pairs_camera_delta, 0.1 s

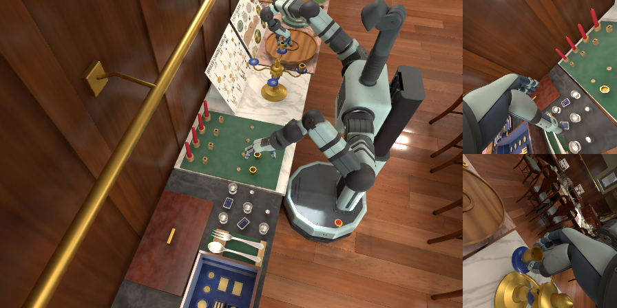R 277 -593 1727, 2 56 83, 99 10 -9, 24, tips 13 20 104, 20 58 105, 5 56 105, -9 36 46. L 111 4 1188, 2 56 83, 98 14 -12, 81, tips 13 10 103, 18 -89 104, 3 -89 105, -11 -90 102. Base. Camera 1344, -2 -56 -83

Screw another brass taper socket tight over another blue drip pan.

R: position x=+0 y=+1 z=+0 grip=-15 thumb thumb_x=+1 thumb_y=+10 thumb_z=-2 index index_x=-1 index_y=-5 index_z=-1 middle middle_x=+0 middle_y=-5 middle_z=-2 ring ring_x=+0 ring_y=+0 ring_z=+0 | L: position x=+0 y=+0 z=+0 | base forward=+0 left=+0 turn_left=+0.0
